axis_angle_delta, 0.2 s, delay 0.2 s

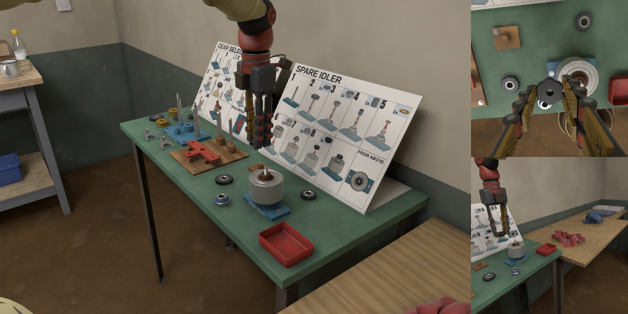R 769 12 169, -1 -1 -100, -42 -91 1, 36. Camera 67 -419 548, 72 51 -47, 56 -83 -3

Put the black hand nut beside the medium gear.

position: 4.1 5.5 -5.4; rotation: 0.05 -0.12 -0.99 2.3; gripper: 2.8
